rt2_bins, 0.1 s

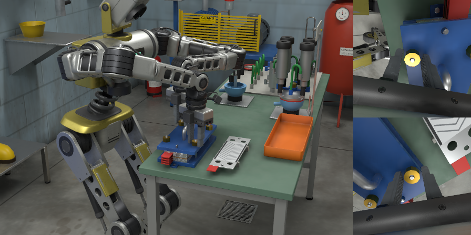R 411 -39 60, 0 0 -100, 99 -14 0, 33. L 269 77 60, 0 0 -100, 100 -4 0, 33. Base. Camera 1244 -1231 708, -57 74 -36, 80 61 0

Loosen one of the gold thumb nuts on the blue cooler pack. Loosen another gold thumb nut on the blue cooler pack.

0 128 128 128 128 128 81 179 128 128 127 128 129 82 179 128 128 128
